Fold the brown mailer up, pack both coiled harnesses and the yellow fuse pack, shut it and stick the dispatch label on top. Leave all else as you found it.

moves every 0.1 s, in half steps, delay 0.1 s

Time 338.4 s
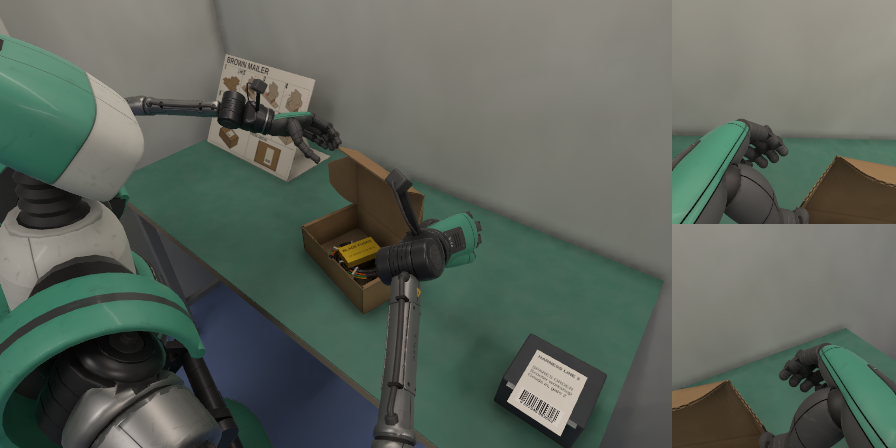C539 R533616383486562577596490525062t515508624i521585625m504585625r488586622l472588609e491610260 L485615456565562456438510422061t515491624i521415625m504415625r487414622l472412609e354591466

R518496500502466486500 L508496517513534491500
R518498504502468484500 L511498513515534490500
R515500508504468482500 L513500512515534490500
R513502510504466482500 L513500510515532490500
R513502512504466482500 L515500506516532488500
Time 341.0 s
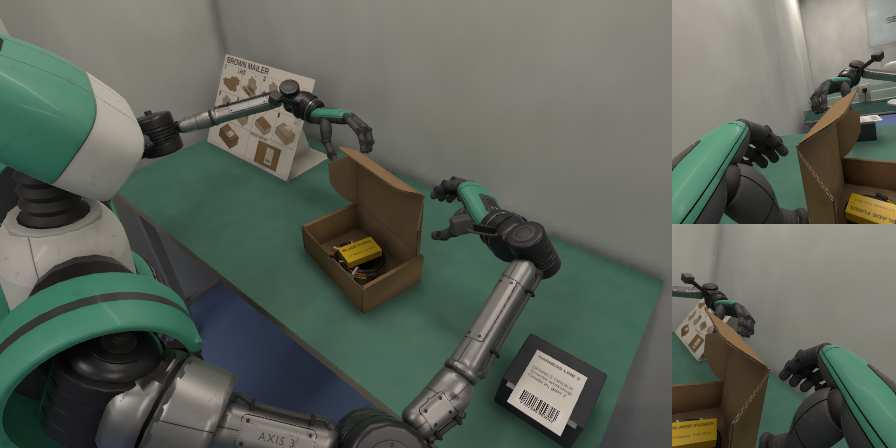C539 R536619397456573553515448584062t515508624i521585625m504585625r488586622l472588609e501622293 L499619454530573438417552521061t515491624i521415625m504415625r487414622l472412609e386608466

R458504531502500498500 L508504449500502496500
R459504521507498493500e495512489 L499502454503502488500e488504503
R457506509514496488500t501502501e490518479 L489506458506504483500
R455512493520492480500 L474510463509506475500
R454514480525490475500t501503501 L464514468512510467500i501501501
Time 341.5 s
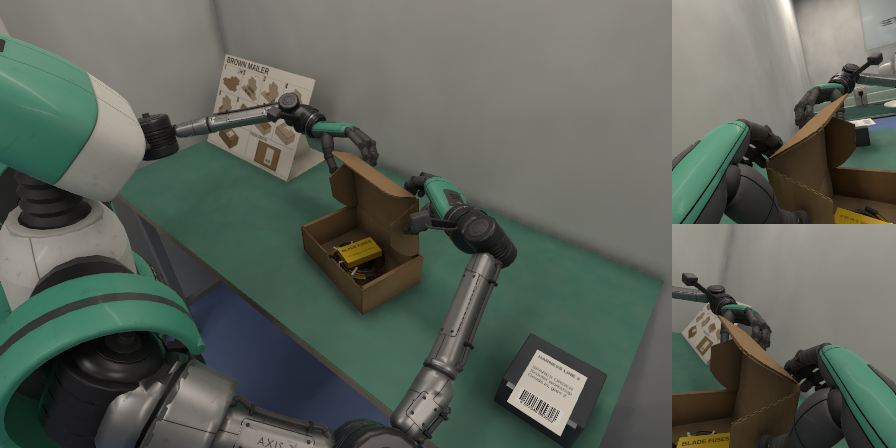C539 R523622404458572555510444582064t515506624i521585625m504585625r488586622l472588609e499626291 L500621440534572439421557523064t514493624i520414625m504415625r487414622l472412609e383610467

R457520475525490473500 L459518471514510465500t501497501e457546491
R461524475525488473500t501502500r500498500l500499500 L461524473514512465500t501497501e461554485
R462528477525486473500t501505500i500497500m500499500r500494500l500494500 L465528476516514466500i501501500e468554482
R464532480525486473500t500507500i500496500m500498500 L467532476516514466500t500495500m500501500r500505500l500505500e474554479
R466536482524486471500t501507500i500496500 L468536478516514468500t500492500i500503500m500502500e479554477
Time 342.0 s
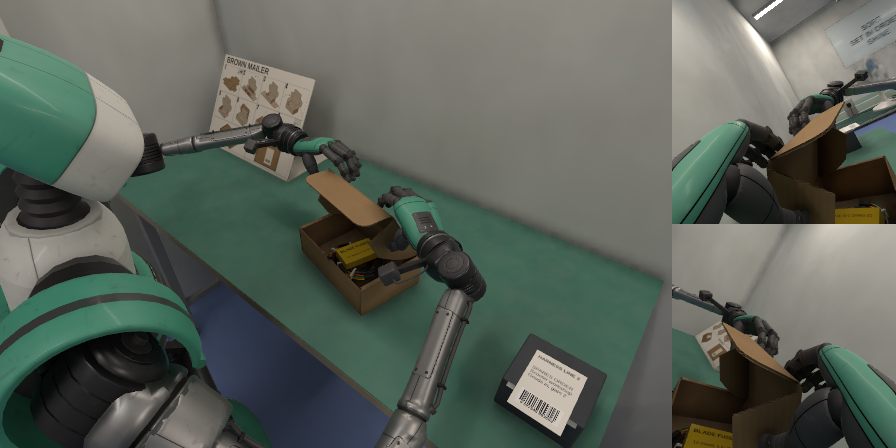C539 R513626398469567567488427567063t515507625i521585625m504585625r488583622l473586610e491635283 L491625433550567445443573538063t515493625i521414626m504415625r487414622l472412609e372621464

R468538482522484470500t501507500i500496500m500498500r500498500l500498500 L470538480518514468500
R472540483520484470500i500495500m500498500r500498500l500498500 L474540481518516468500i500503500
R478536483517486472500t501504500i500496500 L477534487517514472500i500503500m500501500r500502500l500501500e493542475
R498514480507492489500t501502500i500497500 L483512508507506489500m500501500
R521486476497502508500t500501500 L488484531495498507500t499495500l500502500
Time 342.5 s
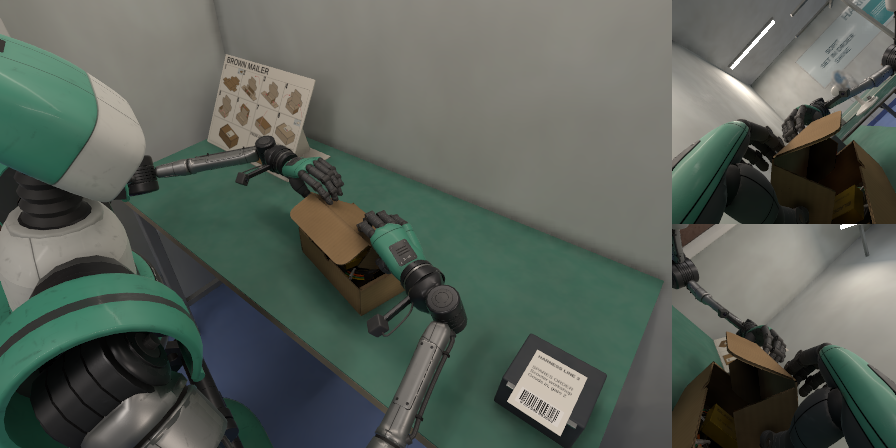C539 R507635394477561576463422551058t515510625i521584625m504582625r488579622l473580610e484644280 L484634428561561449468578555059t515490625i521415626m504417625r487419622l472417609e367632458

R541464475490508519500t499500500i500498500m500501500 L492464547488494517500t499497499m500501500r500502500
R549456474486510520500i501498500 L495456556485492522500i500502500m500502500r500503500l500503500
R561444475483510524500t500498500i501502500m500503500r500507500l500507500 L502446567485490524500t500506500i500498500m500497500r500494500l501496501
R563434475481512524500i500503500l500505500e537448494 L510444572487488527500m500497500
R535424474478518516500e530436469 L521466565495490522500
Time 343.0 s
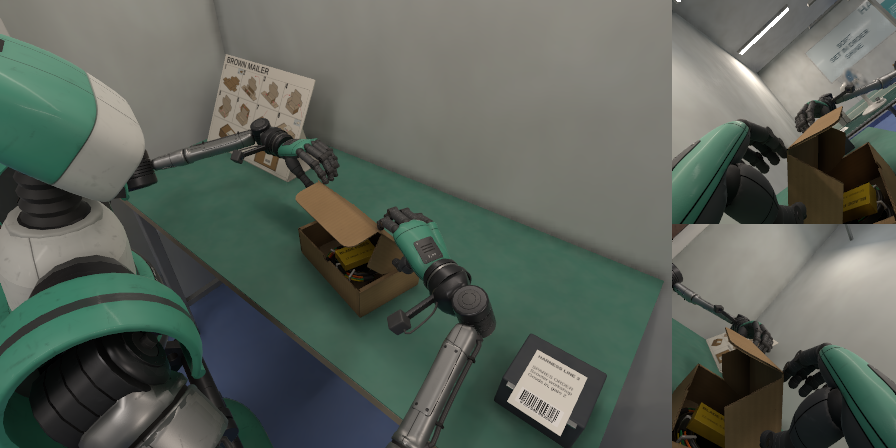C539 R516627387473564572475423558057t515510625i521582625m504583625r488579622l472582610e488638278 L482626440556563446457577547054t515487624i521418626m504418625r487421622l472419609e367627461

R497420475473522505500l500502500 L530494552506492515500l500497499
R474426485472524499500 L537508545511494509500
R470436500472526499500 L537514543513494510500
R467454522472526501500 L540522537513496510500l500499500e546484501
R463472542472524501500t500498500i500502500m500503500r500503500l500502499 L541530529515494510500t500503500i500496500m500497500r500496500l500497500
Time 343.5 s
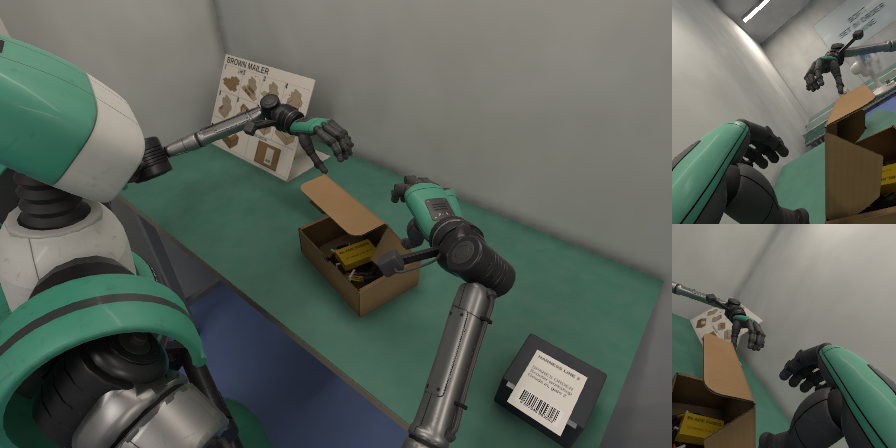C539 R517609383482578560492438578061t515509625i521585625m504585625r488585622l472587610e494620269 L489624455549573452443569545061t515492625i521416626m504415625r487415622l473413609e377622463

R459486560474524501500 L541538515515494512500t500504500i500495500m500496500r500495500l500496500
R457496571474524499500 L536544500513494512500m500496500
R457500577472524499500 L534546488513494510500
R456502581472524499500 L532548482513494508500
R456502581472526499500 L527550479511496507500
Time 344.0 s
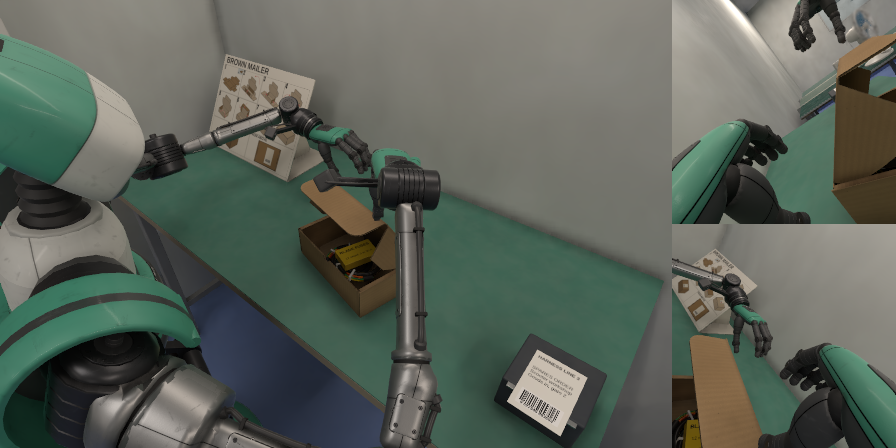C539 R507606397493591540511461591065t515507625i521587625m504587625r488588622l472589609e502611281 L499635458543582463435557550069t515495625i521411626m504411625r487410622l473410609e387621463

R456502581472526499500 L523552479507496507500
R454504581472524499500e512454620 L518554480505496505500
R454504583472524499500 L513554477e507514493
R454504583472524499500 L509556477502500500500
R459502578474522499500 L509550479
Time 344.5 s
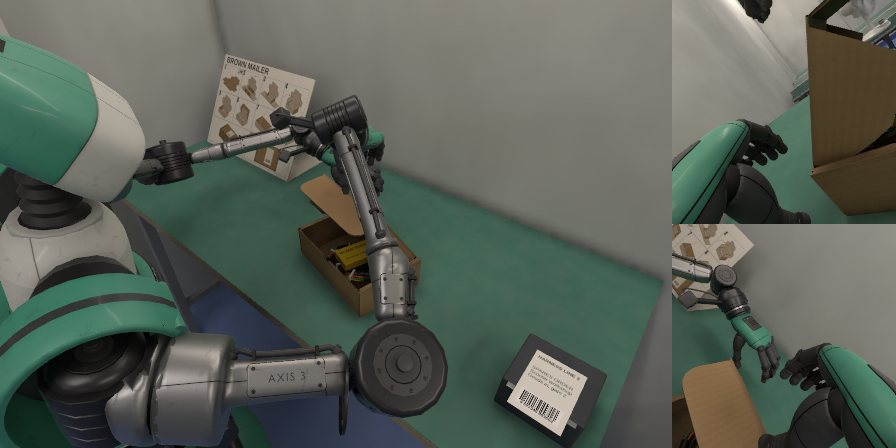C539 R496607418500599516532485594065t515507625i521587625m504587625r488588622l472589609e506601312 L505649453540587470430550552070t515495625i521411626m504411625r487410622l473410609e391624460

R472504549482514500500 L504534486
R488502517492506499500
L500498498
hold
hold
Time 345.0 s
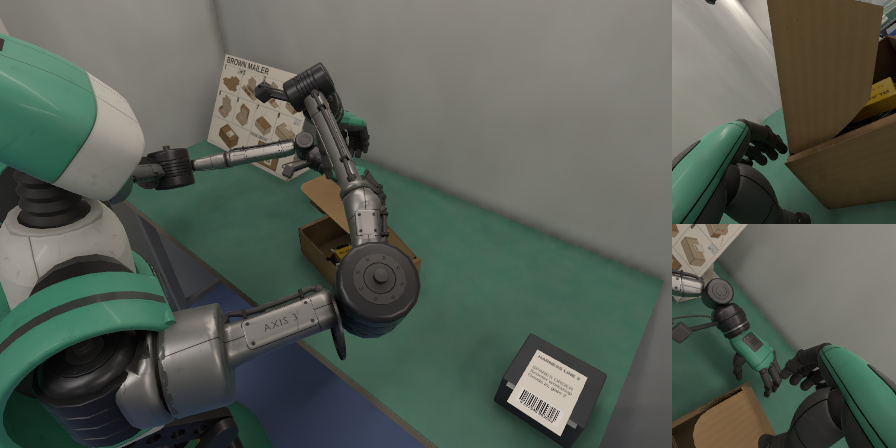C539 R490608428501600503542497591065t515507625i521587625m504587625r488588622l472589609e502594328 L506656450540587470431550552070t515495625i521411626m504411625r487410622l473410609e391627459

hold
R498500502
R498500502
hold
L498498500
